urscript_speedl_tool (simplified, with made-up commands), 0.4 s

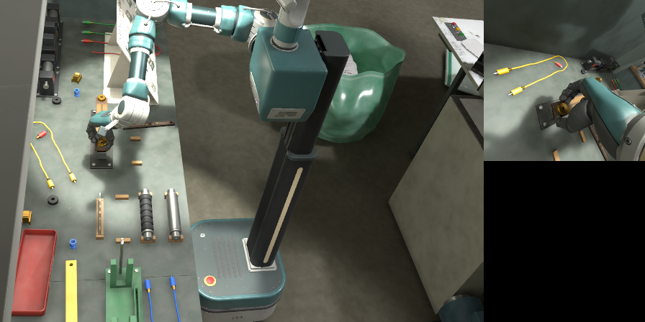R -199 1293 1246, 0 100 1, -82 -1 58, 34, tips 14 22 125, 24 71 125, 7 71 125, -10 40 66, -21 39 60. Base. Camera 1389, 13 72 69, 98 -18 0

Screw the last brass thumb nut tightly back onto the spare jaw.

speedl(in_tool([-0.004, 0.000, 0.002, 0.01, -0.01, -2.09]), a=5)
rq_move(166)
set_thumb([0.000, 0.000, 0.000])
set_index([0.000, 0.000, 0.000])
set_middle([0.000, 0.000, 0.000])
set_ring([0.000, 0.000, 0.000])
set_little([0.000, 0.000, 0.000])
set_base([0.000, 0.000, 0.000])
